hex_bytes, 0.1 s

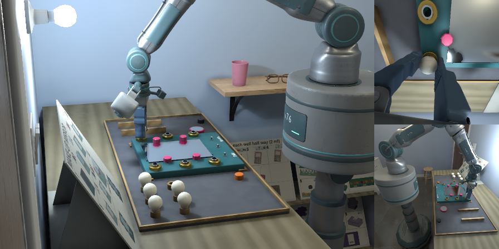R -146 601 1592, 0 100 0, -3 0 -100, 32. Base. Camera 663, 0 34 94, 100 -1 0

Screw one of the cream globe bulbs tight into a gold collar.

7D97F48037F480FA8EAC9800800800
